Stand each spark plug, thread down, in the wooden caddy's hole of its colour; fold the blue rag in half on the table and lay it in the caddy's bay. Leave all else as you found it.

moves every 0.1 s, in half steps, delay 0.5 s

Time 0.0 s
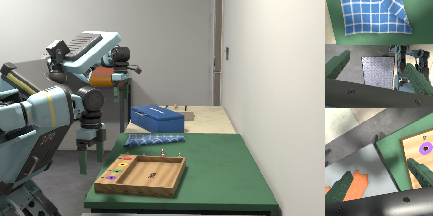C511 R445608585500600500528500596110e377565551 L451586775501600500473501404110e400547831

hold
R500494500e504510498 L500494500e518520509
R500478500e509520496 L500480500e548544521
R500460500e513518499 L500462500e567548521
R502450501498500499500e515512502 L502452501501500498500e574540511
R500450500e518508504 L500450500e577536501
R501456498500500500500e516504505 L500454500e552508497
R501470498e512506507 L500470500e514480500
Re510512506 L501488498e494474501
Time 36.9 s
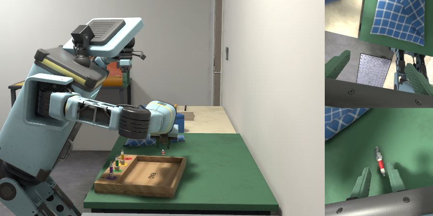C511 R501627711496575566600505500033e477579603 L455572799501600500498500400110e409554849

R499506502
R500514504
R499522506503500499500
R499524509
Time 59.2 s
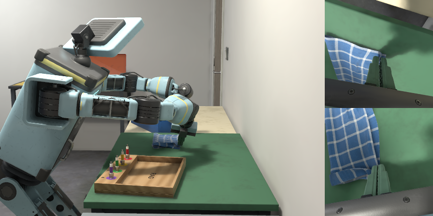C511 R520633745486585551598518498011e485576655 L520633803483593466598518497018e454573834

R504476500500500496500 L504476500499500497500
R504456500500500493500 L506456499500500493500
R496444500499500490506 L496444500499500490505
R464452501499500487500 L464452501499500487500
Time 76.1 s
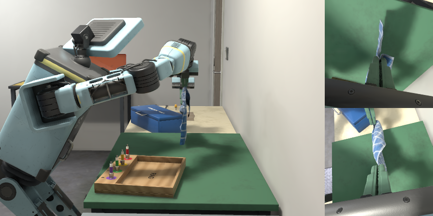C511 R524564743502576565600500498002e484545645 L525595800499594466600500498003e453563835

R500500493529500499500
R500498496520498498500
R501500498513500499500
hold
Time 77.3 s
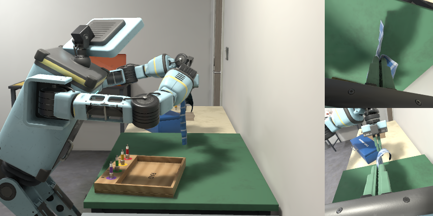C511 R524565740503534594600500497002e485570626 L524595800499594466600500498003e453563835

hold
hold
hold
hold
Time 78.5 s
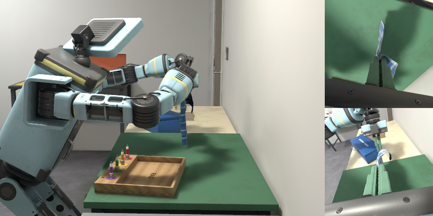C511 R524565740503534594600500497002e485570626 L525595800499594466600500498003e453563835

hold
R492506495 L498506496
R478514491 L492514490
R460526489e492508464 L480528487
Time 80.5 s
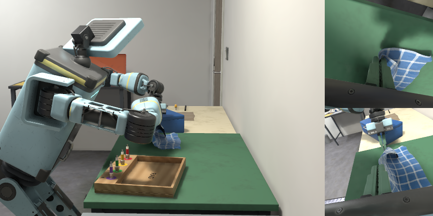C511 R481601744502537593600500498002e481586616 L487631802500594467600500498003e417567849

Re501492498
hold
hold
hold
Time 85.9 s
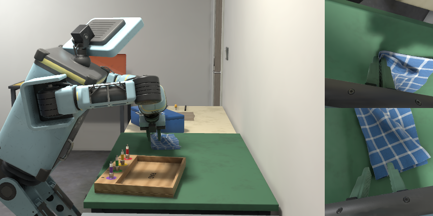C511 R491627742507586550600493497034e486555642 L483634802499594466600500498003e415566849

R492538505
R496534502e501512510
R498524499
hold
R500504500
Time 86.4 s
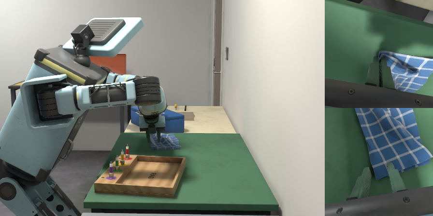C511 R490629743507586550600493498034e486558643 L483634802499594466600500498003e415566849

hold
hold
R503504499500500500495
R504504500500500500488
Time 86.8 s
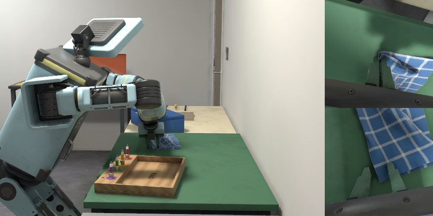C511 R489635743507586550600493498034e486559644 L483634802499594466600500498003e415566849

R506504499
R504504500499500502490
R509506501
R507506500499500502494
R510506499
R513506499
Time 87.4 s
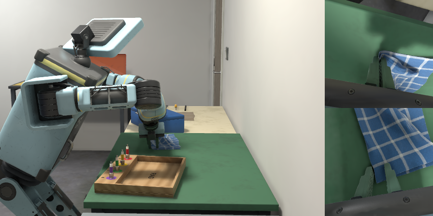C511 R490635743507586550600493498022e486559644 L483634802499594466600500498003e415566849

R513506499
R513506499
hold
R508504498 L502500501
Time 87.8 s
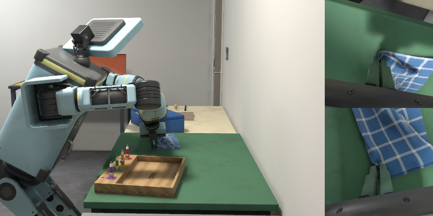C511 R491635743507586550600493498005e486560644 L483634802499594466600500498003e415566849

R513494499 L507492500
R517478499 L514480500
R517458499501500503495 L522466499
R517446499500500507500 L523454500
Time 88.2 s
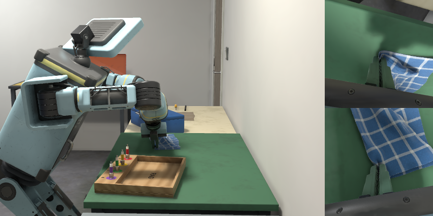C511 R492635743506586550600494498005e486560644 L483634802499594466600500498003e415566849

R514448500499500509500 L522454499
R511460502500500507500 L517464499
R506478501 L510480499
R503492499501500503500
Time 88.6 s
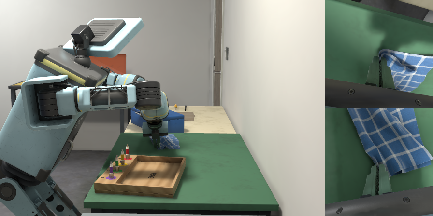C511 R495632743506586550600494498003e486559643 L485631802499594466600500498003e416566849

hold
hold
hold
R501492494 L501492494
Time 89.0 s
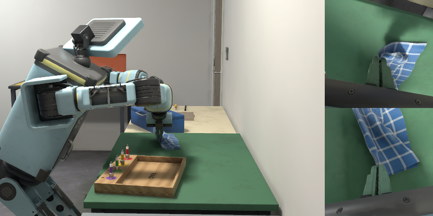C511 R498622743502587550600499498002e486557641 L490622802499594466600500498003e419567848

R502480485 L504480486
R507458469 L511458471
R512442458 L514440459
R517424447e491458447 L517424447
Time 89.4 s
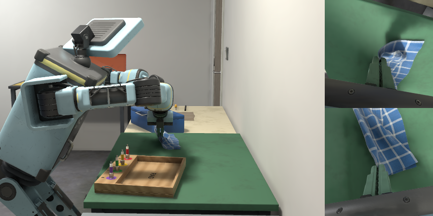C511 R498622743501587550600500498002e486557641 L490622802499594466600500498003e419567848

R517416440 L521416440
R517412435 L521414436500502500500e566488482
R516418430 L522418431e568482479
R514426421 L521426421e575482471
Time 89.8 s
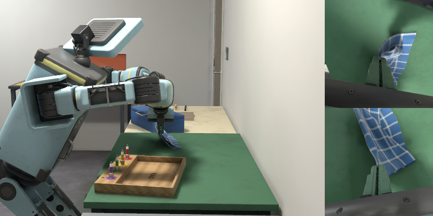C511 R499613737501586550600500498002e486553634 L492613796499594466600500498003e423567848

R514438414498502499500 L522438412e579484464
R513452404 L523452403497502501500e581486457
R510468398499504502500 L520468397496504500500e577484452
R506484393499504502500 L519484391494504501500
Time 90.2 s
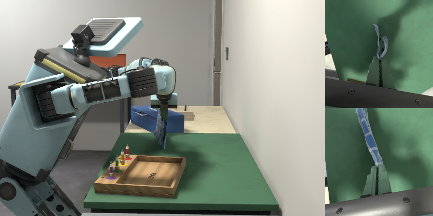C511 R503595723501586550600500498002e482544621 L496595782499594466600500497003e437564844

R504494392500504500500 L517494390494504501500
R502502391500504500500e449516419 L517500390494504501500
R502502391499504502500e445516423 L517502390494504499500
R502502391499504502500e441518428 L517502390494504499500
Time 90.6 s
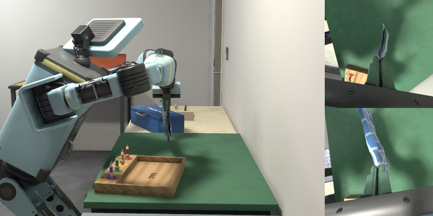C511 R505584703502587550600500496002e475542604 L501585762498593464600500496003e454561834

R502504391500504500500e442524435 L517504390494504501500
R505504390498504499500e440520441 L515504389494504501500
R503504389499504502500e440520448 L515504389494504499500
R502504391499504502500e440520453 L517502390494504499500
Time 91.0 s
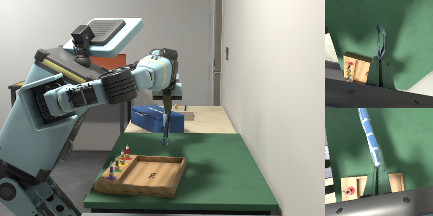C511 R506583679504587550600500493002e464545586 L505584738497592461600501493003e469560821

R502504391500504500500e439522457 L517504390494504501500
R505502390500506500500e444518465 L518502388493504500500
R505504390e450518471 L517504390494504499500
R504502392498504499500e455516477 L517502390494504499500
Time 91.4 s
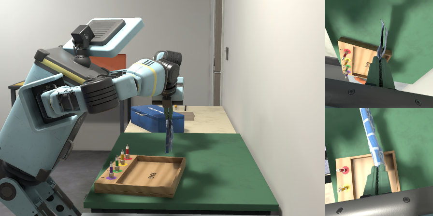C511 R506584655505586550599500490002e451550573 L509585713495590458599501490003e481559803

R501508392498504499500e456514480 L516506392496504500500
R499526400500506500500e460516482 L510524400496504500500
R493546418e458518483 L503546417496504500500
R478574456499502502500 L485574455496502502500
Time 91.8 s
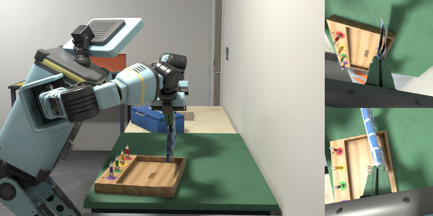C511 R507585631506586550599500487002e438554565 L512585689493589454599501487003e488558783

R464592489500502504500 L466592490498500503500
R444590510499500509500 L446590511500500507500
R430580513501500513500 L431582516501500513500
R429568512503500514500 L428568514502500515500
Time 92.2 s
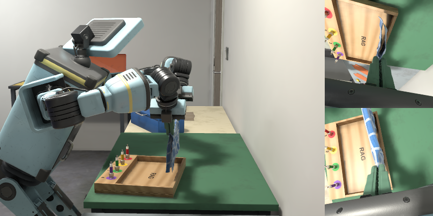C511 R506590610508586550599500484002e429558561 L515591668492587452599500484003e490560763

R434562511503500514500 L433560512503502514500
R443554509501500513500 L440552512503502511500
R447548509501500510500 L446550511503500511500
R450546509501500510500 L449548510503500511500
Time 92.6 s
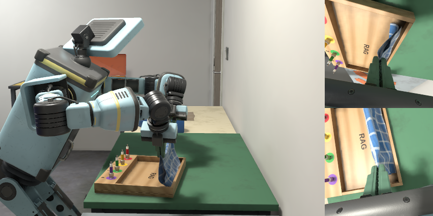C511 R497607609504587550599504484002e422562559 L506607667488587452599504484003e490569766

R453544508503500511500 L451544510501500510500
R464534505502500508500 L464532508501500510500
R475522503501500506500 L476522504
R487512501 L487512501
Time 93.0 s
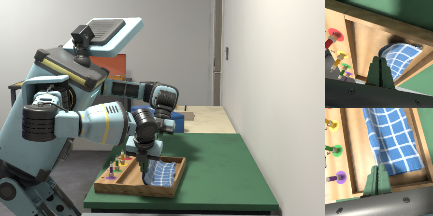C511 R482621612496586551598514483002e412566557 L491622670480586453598514484003e489579771

hold
hold
hold
R500498500500500500522 L502500501500500500522
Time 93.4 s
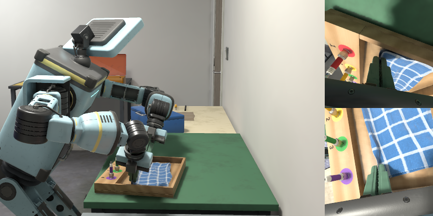C511 R474629613491585552597520484002e408567556 L483629671474585454597521484003e488584773

hold
R500500500
hold
R500496500 L500494500e503490499
R502486501499500497500 L501484498
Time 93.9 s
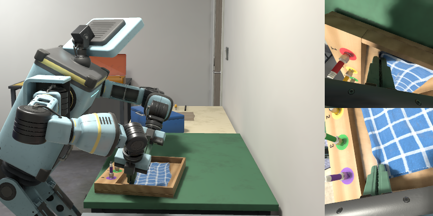C511 R473629613491585552596521484005e408567556 L482630672474585454597521484003e488585773

R503466499 L503466499500500496500
R506446499499500494500 L504446500498500492500
R508426495499500490511 L508426503496500491510
R507410488499500487500 L514412508497500489500
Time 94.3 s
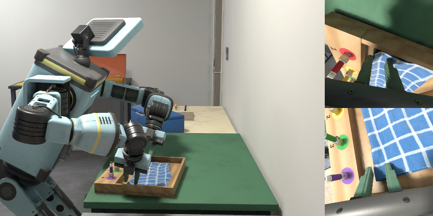C511 R473629613491585552596521484024e408567556 L482630672474585454596521484025e488584773

R510404480497500486530 L518404516499500487524
R514402471497500486500 L521404523498500485500
R513410468499500487522 L522412525500500486523
R511422471499500487500 L521422523499500487500
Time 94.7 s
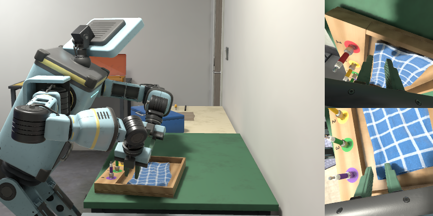C511 R474621613494585552597517484024e406566556 L483621672477585453597517484026e489577774

R509442478498500492506 L515440517498502492506e497462517
R507462485499500494500 L511462512499500494500
R504480493 L507480507
hold
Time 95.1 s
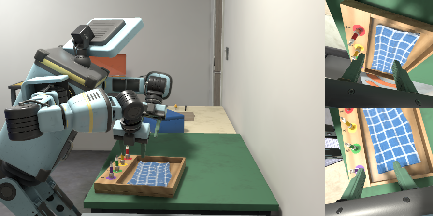C511 R477599608503587550598506483064e403564556 L487600675487586452598506484064e489565778

hold
hold
hold
hold
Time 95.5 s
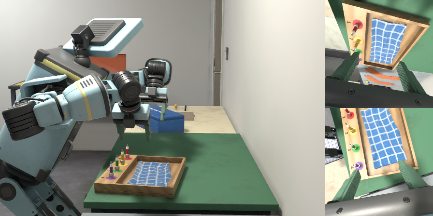C511 R478588604508587549599500483077e403564556 L490589679492587451599500484077e489559780

hold
hold
hold
hold
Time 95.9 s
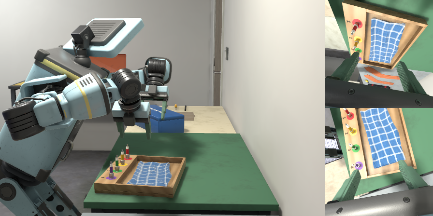C511 R478588603508587549599500483077e403564556 L490588679492587451599500484077e489559780

hold
hold
hold
hold
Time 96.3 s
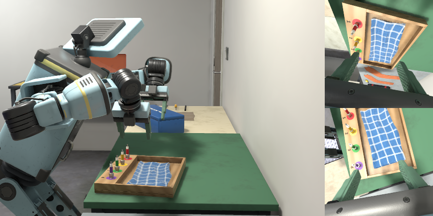C511 R478588604508587549599500483077e403564556 L490588679492587451599500484077e489559780

hold
hold
hold
hold
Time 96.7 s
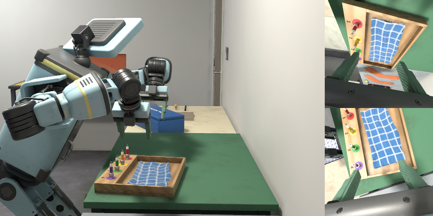C511 R478588604508587549599500483077e403564556 L490588679492587451599500484077e489559780

done
